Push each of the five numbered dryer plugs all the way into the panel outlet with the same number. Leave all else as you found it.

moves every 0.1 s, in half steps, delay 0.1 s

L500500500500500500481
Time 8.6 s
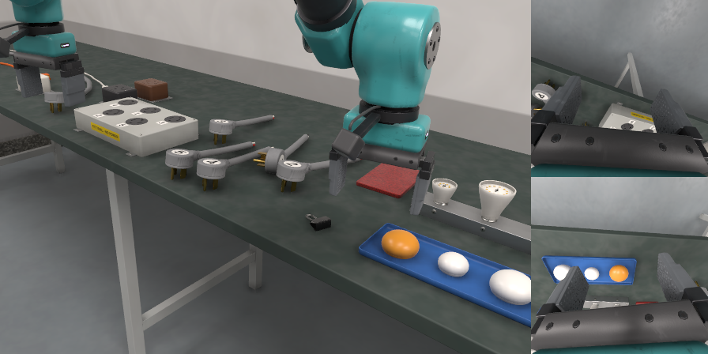C525 R540572385500600500410500544094 L410562451500600499411500545094

L520504504501500499500
L548510510504500499500
L576518517509502495500
L593522521514502492500
L602524522519502491500
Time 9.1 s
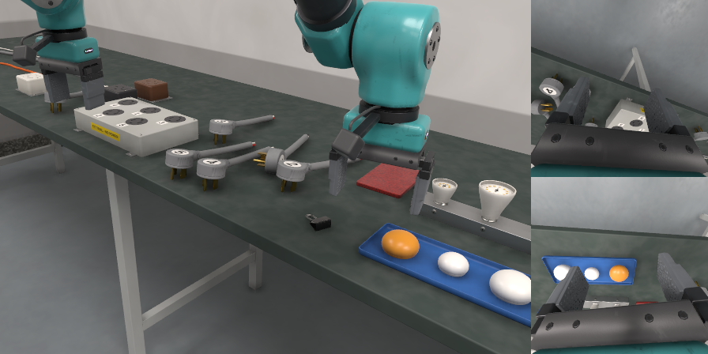C525 R540571385500600500410500544094 L425565454503600506411500546075

L607524524520504489500
L607526524523504487500
L605526522525504485500
L605528522523504487500
L604528524523504487500
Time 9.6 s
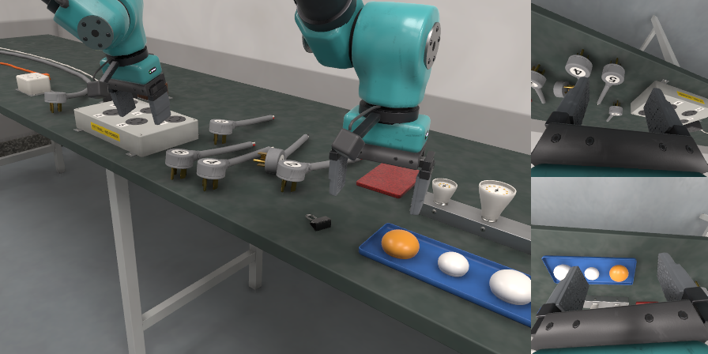C525 R540571385500600500410500544094 L453573460514596525412500548075

L604532524522504488500
L598536521519504488500
L581540517513502491500
L558538512509502495500
L532526508
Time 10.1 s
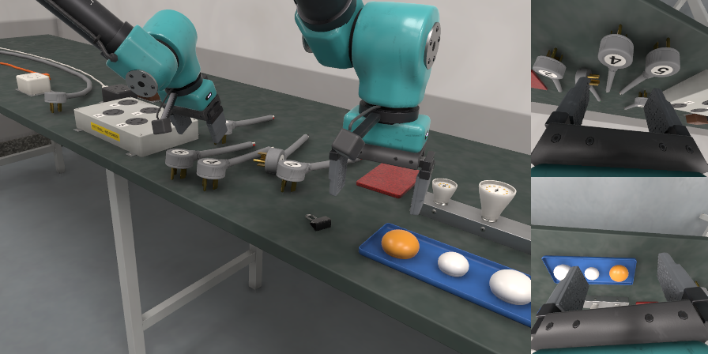C525 R540571385500600500410500544094 L476583465522590538414500551075

L513512505
hold
hold
L501522507500502500495
L504546516
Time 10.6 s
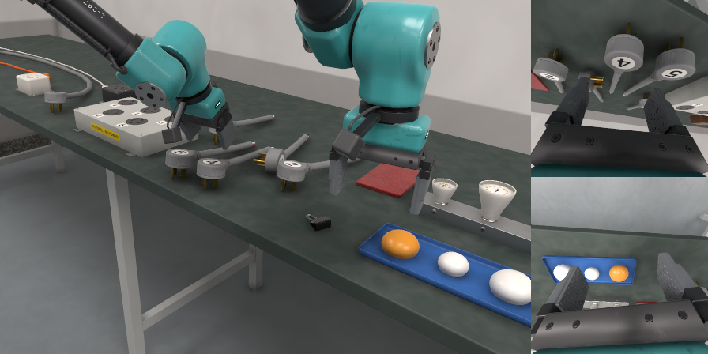C525 R540571385500600500410500544094 L478586466523590538414500551070

L506562516
L507560510
L505550509
L504534507
L503518503
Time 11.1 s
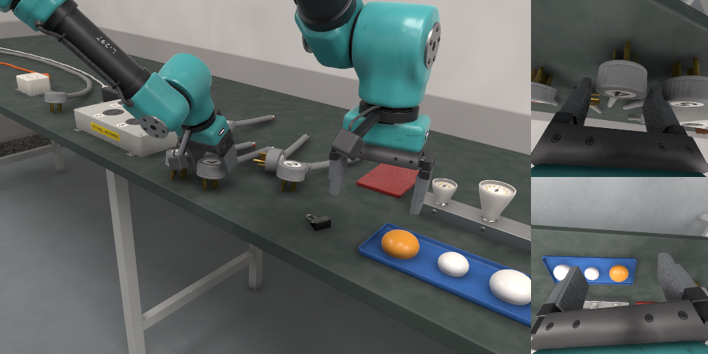C525 R540571385500600500410500544094 L479600469522590538414500552070

L500506500
hold
L500500500499500499477
hold
L500500500500500500500
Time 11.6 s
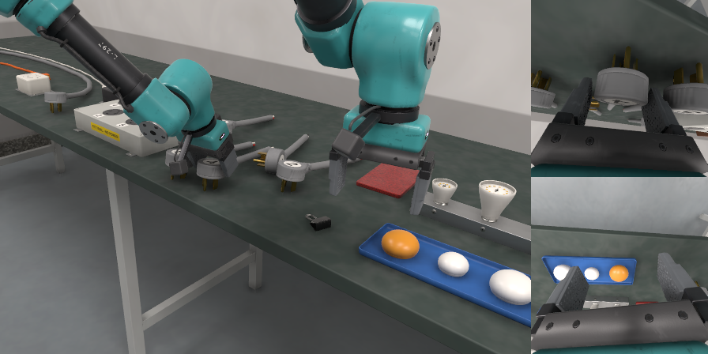C525 R540572385500600500410500544094 L479601469523590538414500552059

hold
hold
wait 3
L497466503
L493432510500502500500
L480412529501502499500
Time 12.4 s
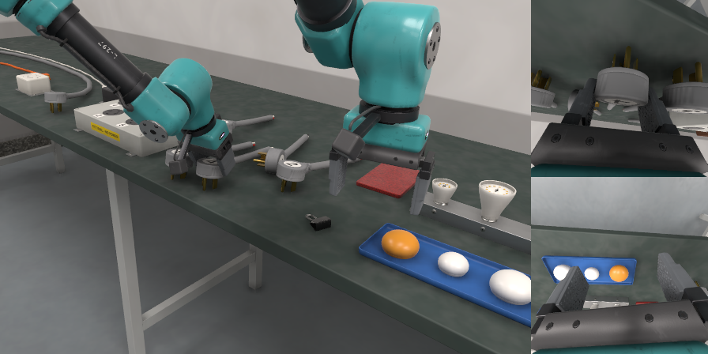C525 R540572385500600500410500544094 L479596469523590538414500552057

L464420550504502499500
L449440572503504497500
L443468583503504497500
L438486592504504499500
L436494592506504497500
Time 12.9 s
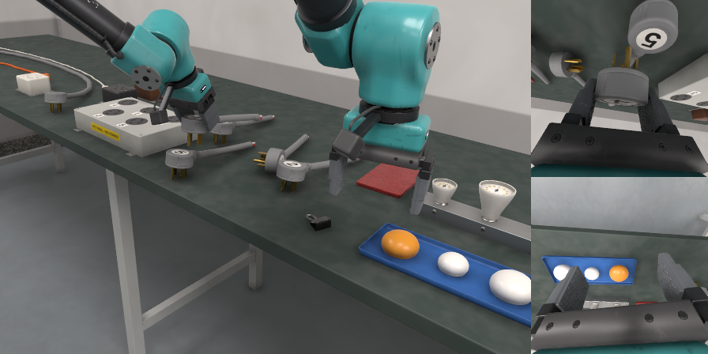C525 R540571385500600500410500544094 L467581486526589539416501555057

L434498594504504496500
L437500591504504496500
L437500594506504497500
L434498594506506497500
L437498591504506496500
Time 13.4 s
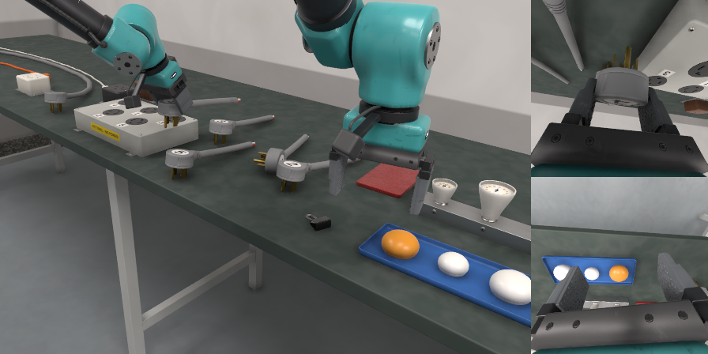C525 R540572385500600500410500544094 L450581512530586541419500558057

L436498592504504496500
L436500592506504497500
L437498594506506497500
L438500592506504497500
L436500592506504497500
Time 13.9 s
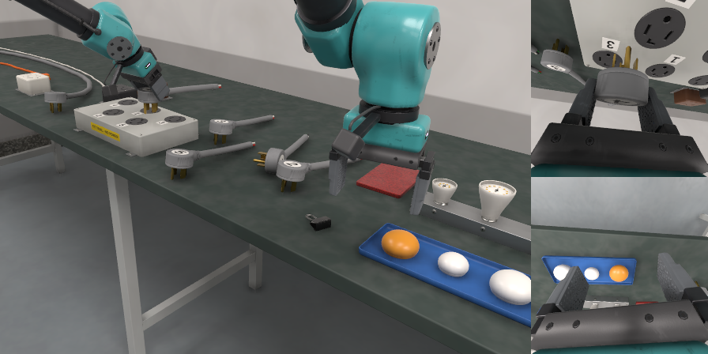C525 R540572385500600500410500544094 L434581535535584542422501562057

L434502591503504497500
L434502594503504497500
L436504592
L440506588504502499500
L449510574
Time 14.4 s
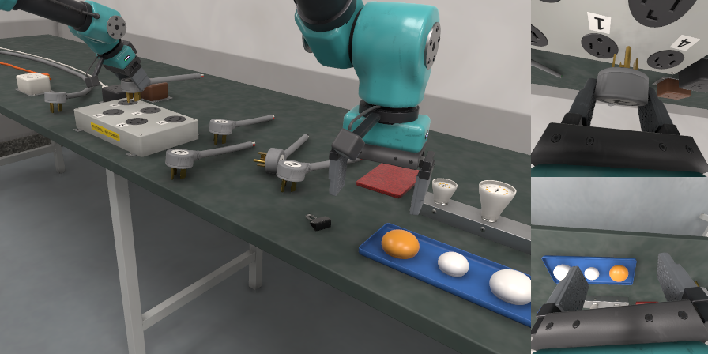C525 R540572385500600500410500544094 L415582562538582543424501565057

L464510552
L482506528501500499500
hold
hold
hold
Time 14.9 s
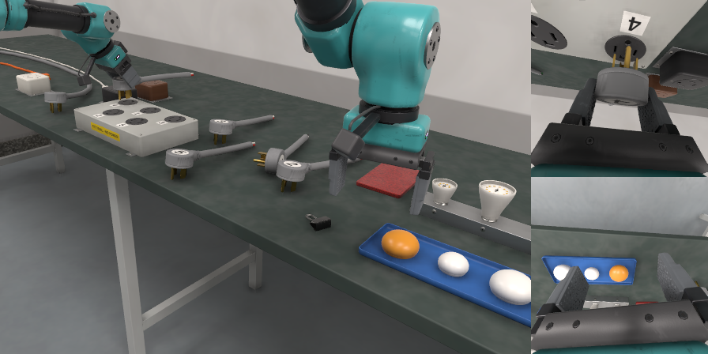C525 R540572385500600500410500544094 L409584572539581544425501566057

hold
L504506504501500499500
L508516509504500499500
L507520507
L503514503
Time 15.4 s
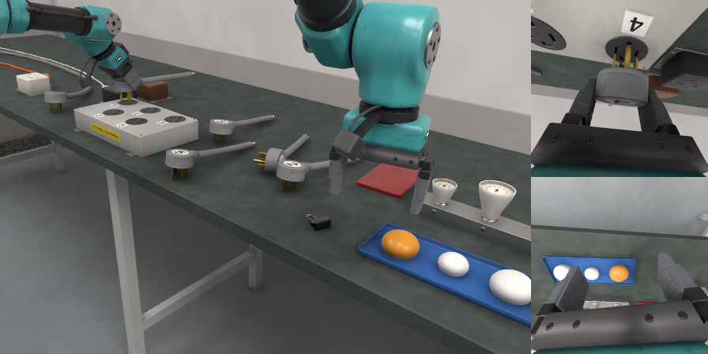C525 R540572385500600500410500544094 L410586573539580545425500566057

L500516500
L500522500
L501526501
L501524501
L501530501
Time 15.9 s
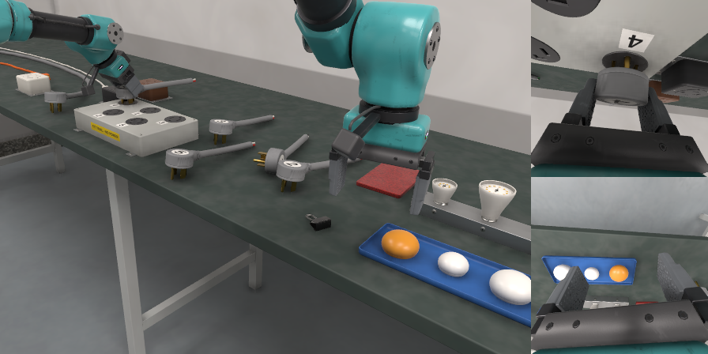C525 R540571385500600500410500544094 L410590573539580545425500566057

L501532501
L501524501
L501524501
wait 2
L501512501
L501504501499500499510
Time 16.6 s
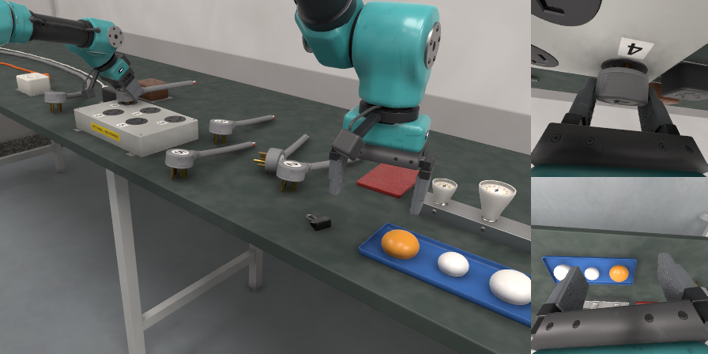C525 R540571385500600500410500544094 L410592573539580545425500566057

L501502501
hold
hold
L500494500
L499474499
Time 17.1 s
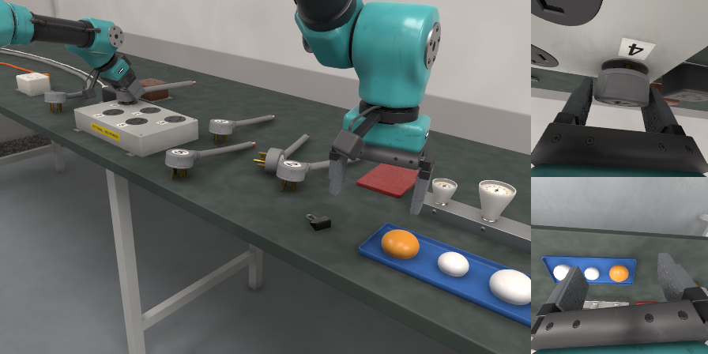C525 R540572385500600500410500544094 L410592573539580545425500566067

L497454497
L497460497
L500480497
L500494500
hold
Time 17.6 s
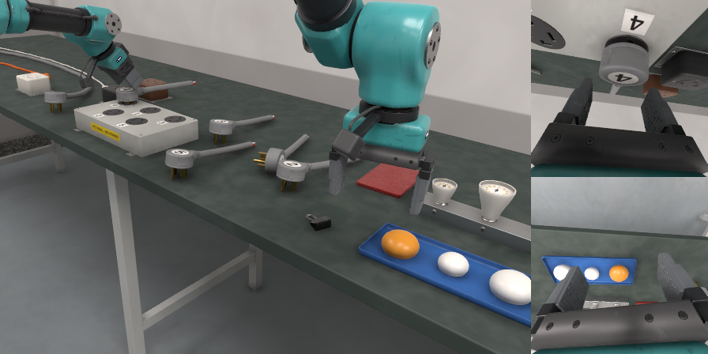C525 R540572385500600500410500544094 L409585573539580545425500566067

hold
L500500500500500500463
hold
hold
hold
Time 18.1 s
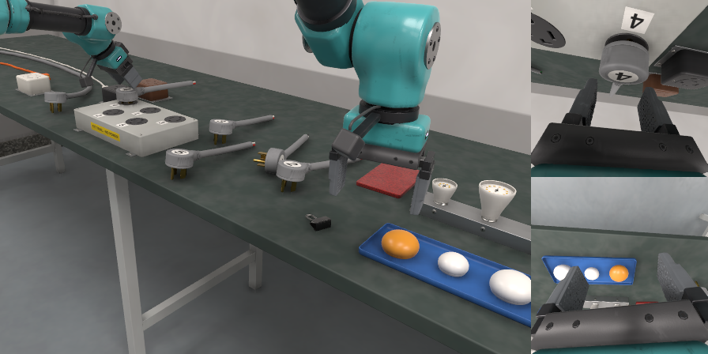C525 R540571385500600500410500544094 L409585573539580545425500566047

hold
hold
hold
L500510500
L500520500
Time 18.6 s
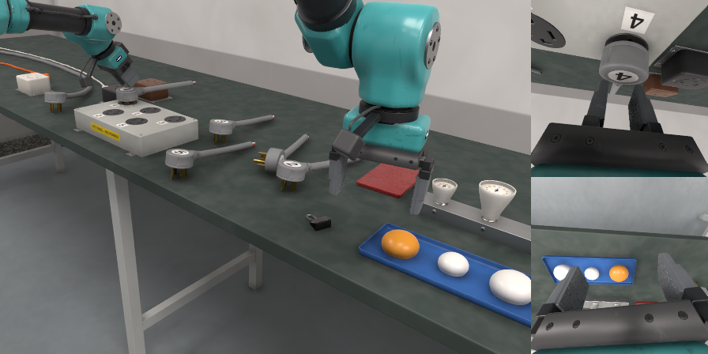C525 R540571385500600500410500544094 L409585573540580545425500566030

L500528500
L501534499
L501546499
L502554496
L502558496
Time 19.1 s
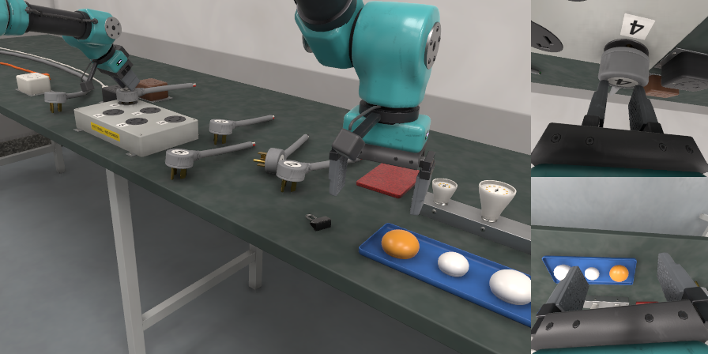C525 R540571385500600500410500544094 L410587573540579547424500566030

L503562497
L503560497
L503558497
L503560497
L503564497
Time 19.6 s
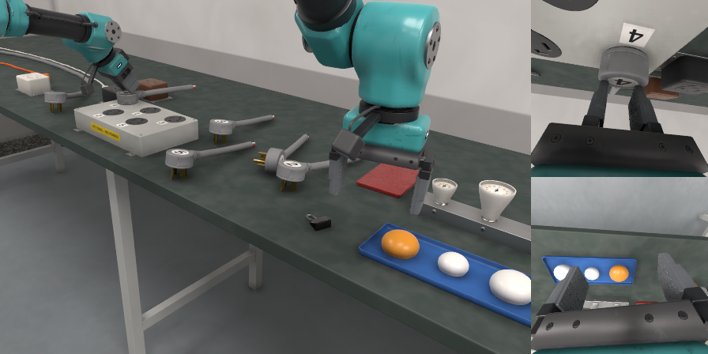C525 R540571385500600500410500544094 L409589573540579547424500565030

hold
hold
R486502532500500500486 L503528497
R472504564501500499500 L503494497
R463506586503500497500 L504464496
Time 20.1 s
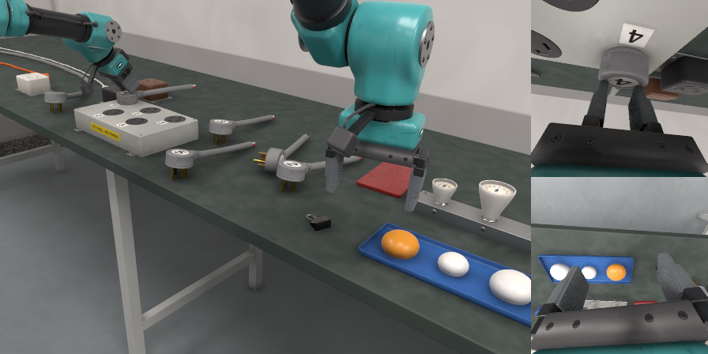C525 R538572390500600500410500544089 L409588573540580545424500566030

R460506595507502496500 L502434496500500500540
R455506602510504496500 L497420494500500500540
R455504602509504495500 L493418490500500500540
R455506604509502495500 L489438483500500500540
R455506604512502495500 L487470477500500500540
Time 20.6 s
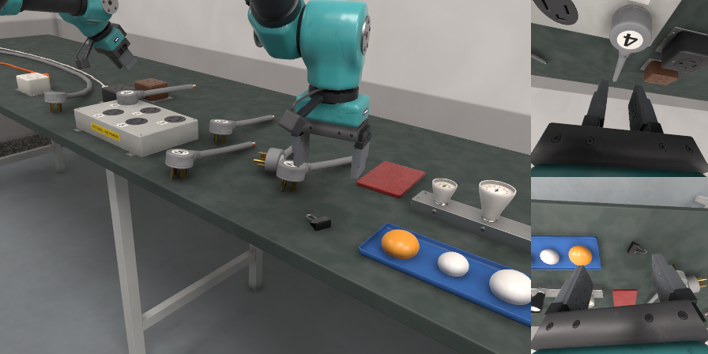C525 R526573419505600507412501547080 L409570570539580545424500566030

R456506603513504493500 L492490483500500500540
R457506600513504493500 L497496494500500500540
R456506603513504493500 L501502499499502501533
R458506602513504493500
R456506603514502492500 L500500500500500500500
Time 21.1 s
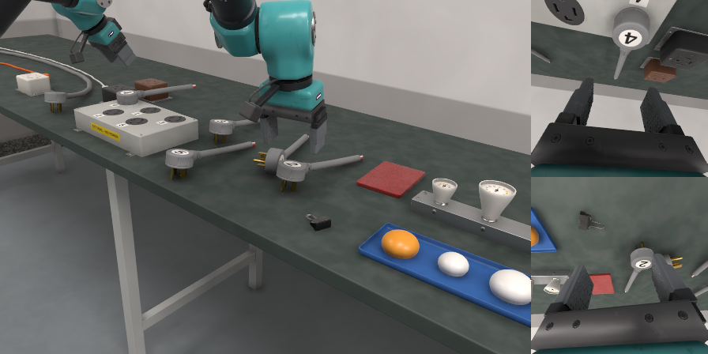C525 R514575447512598518413501550080 L408569568539581544425500566074

R455506602514502492500
R457506600514504492500
R456508603514504492500
R458508602513504493500
R456506603513504493500
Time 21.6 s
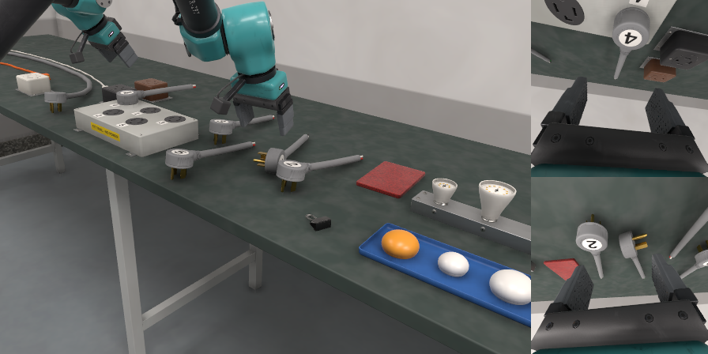C525 R502577475519594529415501553080 L408569568539580545425500566080

R456506603513504493500
R458508602512504492500
R458508602512504492500
R457508600513502493500
R458508602512502495500
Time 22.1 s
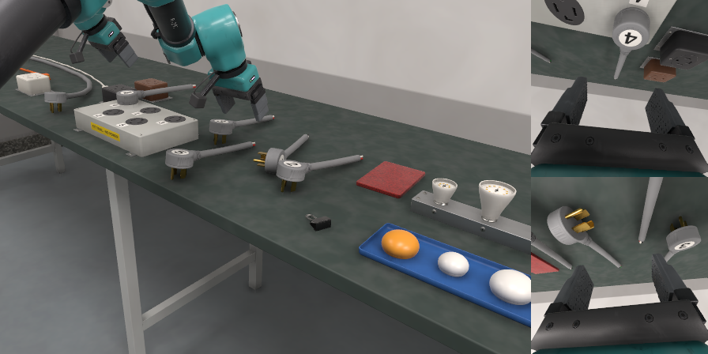C525 R490578502526588538417500556080 L408569568539580545425500566080

R456510603510502493500
R457512600509502495500
R459514598507502496500
R467514579
R475514556503500497500
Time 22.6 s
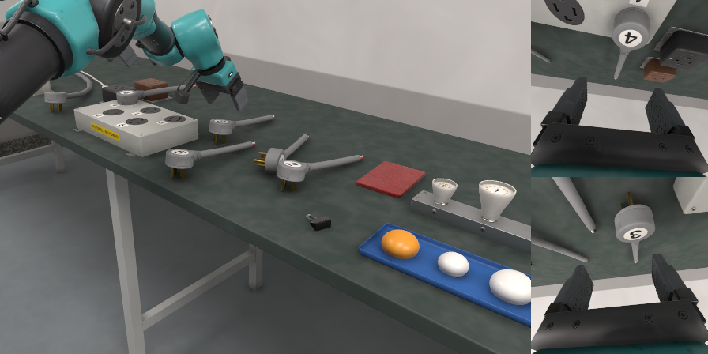C525 R480581526530585543418500557080 L408569568539580545425500566080

R489510529
R495504510
hold
hold
R501522501500496500495
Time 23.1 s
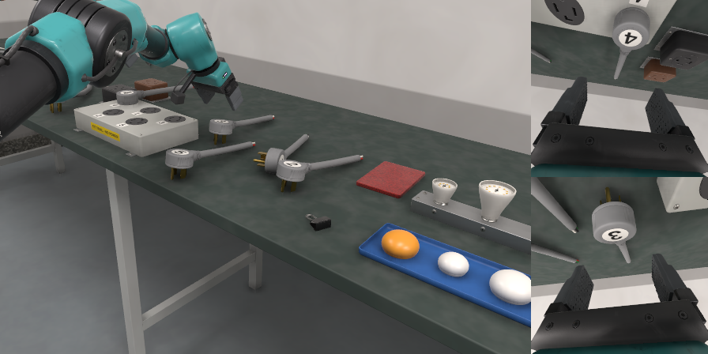C525 R478583532531584544418500557080 L408569568539580545425500566080

R503546503500494500500
R503558506500494497500
R504554507
R504546507
R504532504
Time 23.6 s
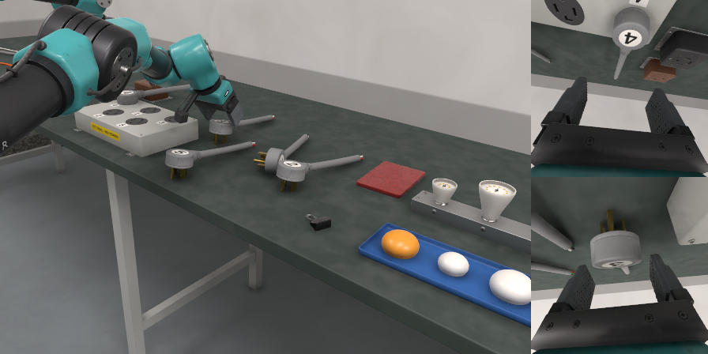C525 R479596533530584545416501554075 L408569568539580545425500566080

R503516503
R501504501
hold
R500500500500500500472
R500500500
hold
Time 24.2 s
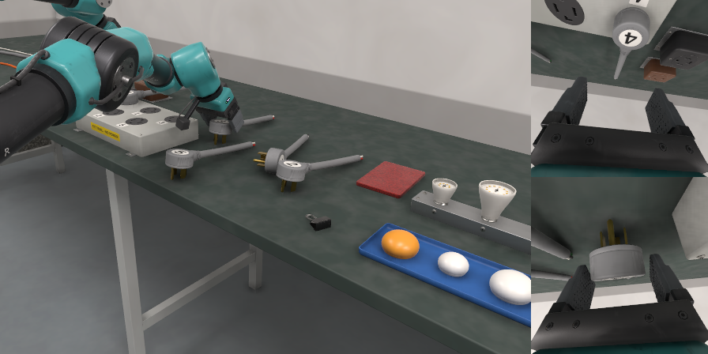C525 R479598534530584545416501554071 L408569568539580545425500566080

hold
hold
hold
hold
hold
R497470500
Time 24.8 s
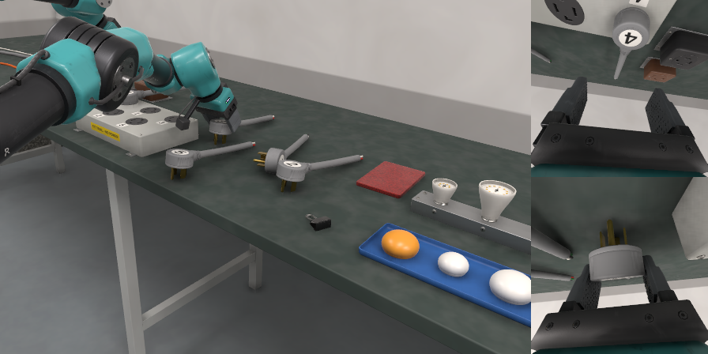C525 R479598534530584545416501554057 L408569568539580545425500566080

R490440501504504499500
R470420503507508496500
R450422505509510492500
R426434509510510490500
R413456509510510490500
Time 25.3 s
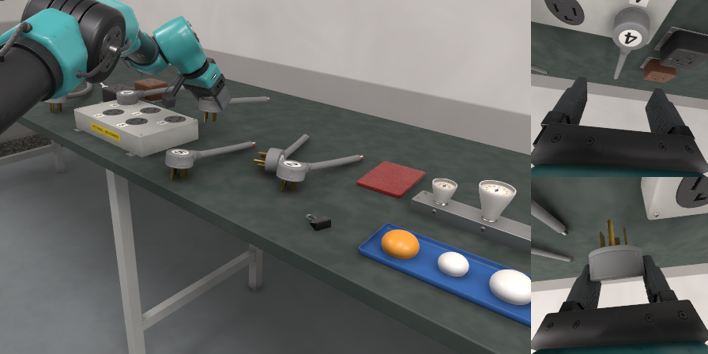C525 R468580535537579548420501560057 L408569568539580545425500566080

R406480511512510492500
R410494509510510493500
R429512506506506495500
R455522504504502496500
R479518503
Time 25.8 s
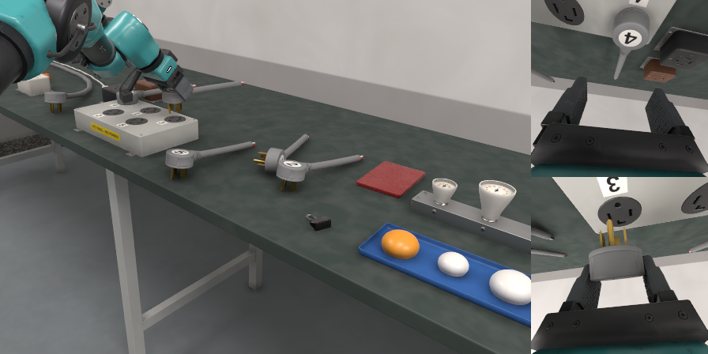C525 R448580537545574550425502566057 L408569568539580545425500566080

hold
R500498500
hold
R501500501
R508506509500502500500
R515514516
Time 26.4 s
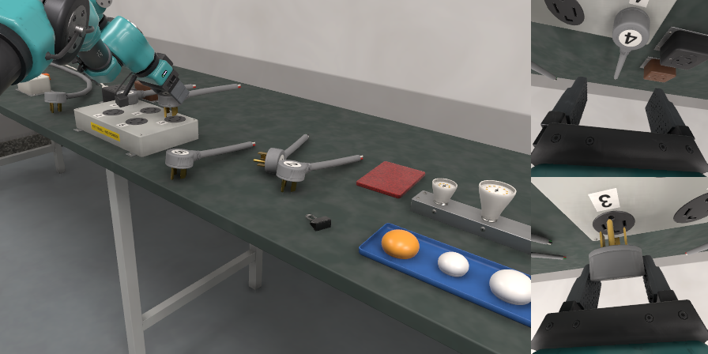C525 R447581537545573551424501566057 L408569568539580545425500566080

R512518513
R504514504
R499516501
R499520501
R500526500
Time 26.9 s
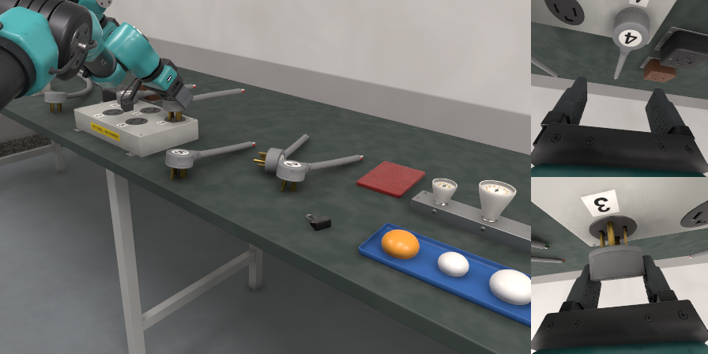C525 R449586540546573550425501566057 L408569568539580545425500566080

R500526500
R500528500
R500532500
hold
hold
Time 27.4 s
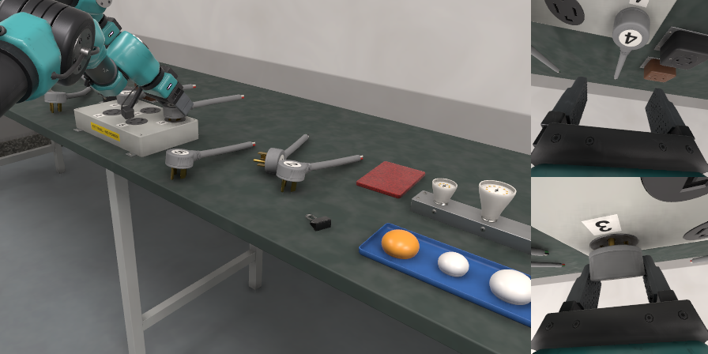C525 R449589540546573551425501566057 L408568568539580545425500566080

R500512500
R500504500499500501510
R500502500
hold
hold
R500496500
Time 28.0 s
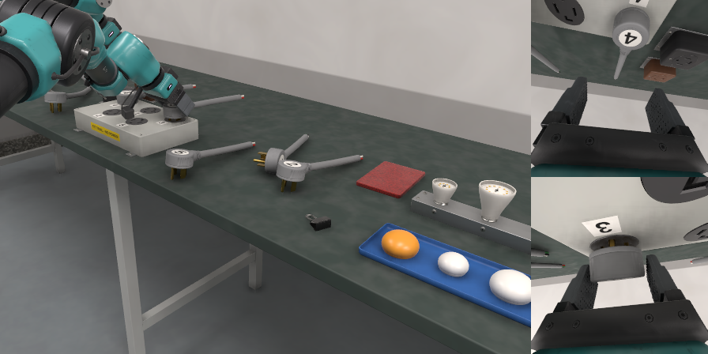C525 R449589540545574550425501566067 L408569568539580545425500566080

R497474497
R495454494
R495460494
R497482497
R499494499
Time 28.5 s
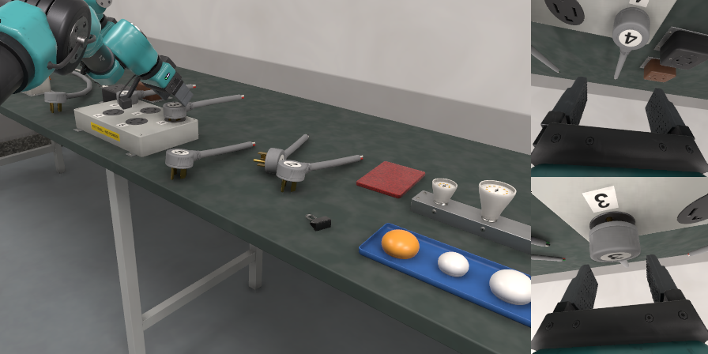C525 R448582539545574550425501566067 L408569568539580545425500566080

hold
hold
R501500499500500500463
hold
hold
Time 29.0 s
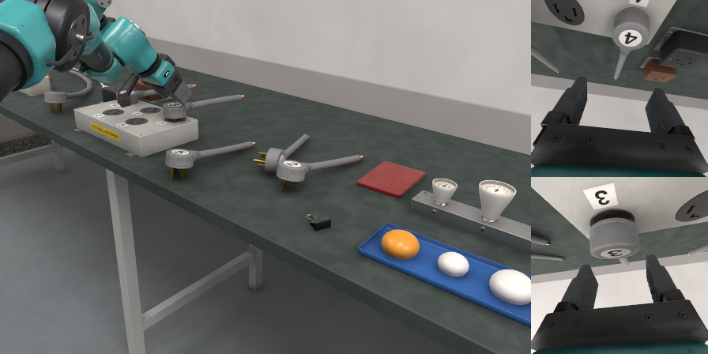C525 R448582538545574550425501566057 L408569568539580545425500566080

hold
hold
hold
R500502500
R500510500
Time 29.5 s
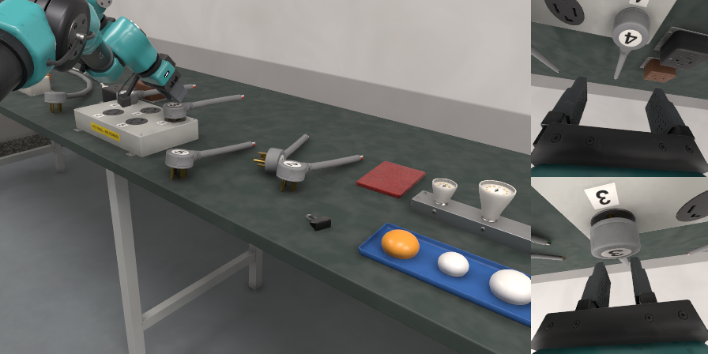C525 R448582538545574550425501566030 L408569568539580545425500566080

R500520500
R500528500
R500532500
R501544499
R501552499
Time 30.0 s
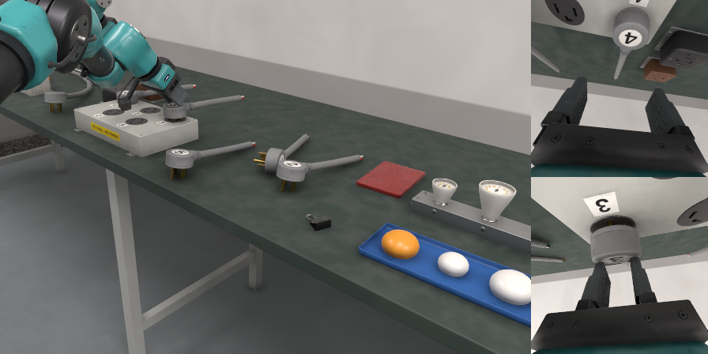C525 R448584538546573551425500566030 L408568568539580545425500566080

R501556499
R501560499
R503556500
R503556500
R503558500
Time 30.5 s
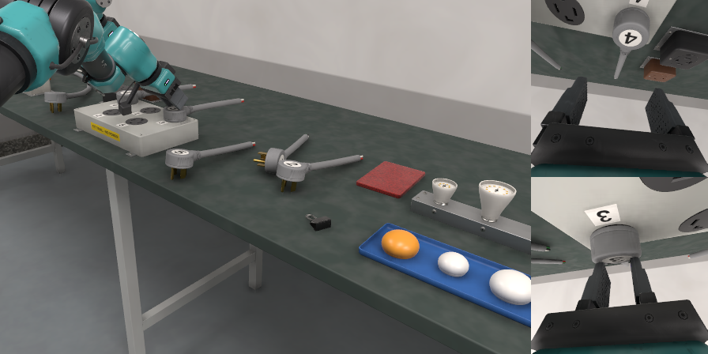C525 R448586538546572552425500566030 L408568568539580545425500566080

R504562499
hold
hold
R503528500
R509498497
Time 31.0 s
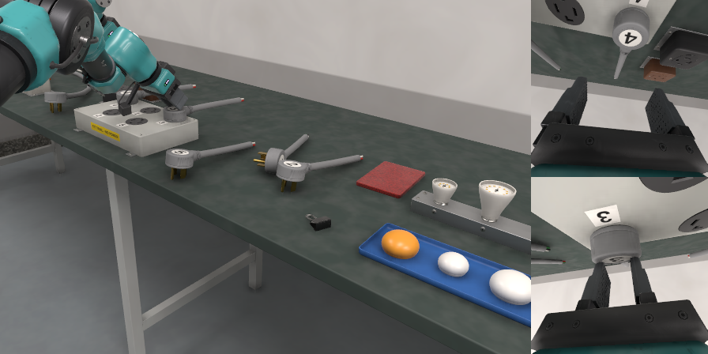C525 R448586538546572552425500566030 L408568568539580545425500566080

R526488481494498503500
R549486465497496506500
R564492452498494513500
R576498441495490518500
R577500436495488524500 L500500500
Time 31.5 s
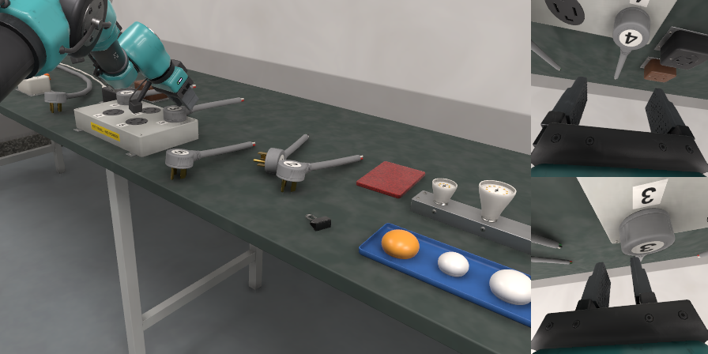C525 R460584530538577551423497563030 L408569568539580545425500566080

R577502436495486527500
R575502439495486527500
R570502440493486525500
R567502443492486527500
R567502443493484528500
